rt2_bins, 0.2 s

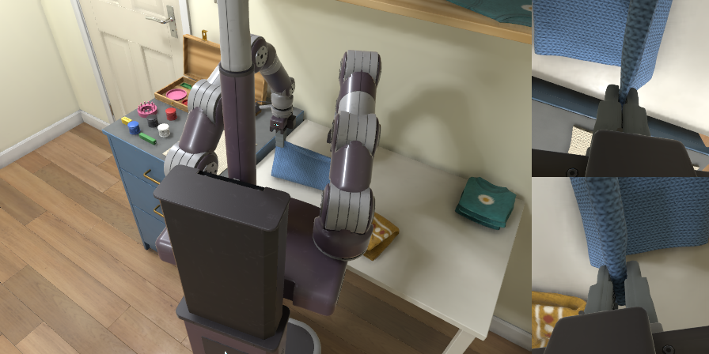R 484 -103 874, 0 0 -100, 100 -4 0, 14. L 497 106 890, 1 0 -100, -100 4 -1, 5. Base. Camera -556 -230 1751, 69 26 -68, 35 -94 0

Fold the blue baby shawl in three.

0 131 128 126 128 129 128 235 131 128 126 128 129 128 243 128 128 128
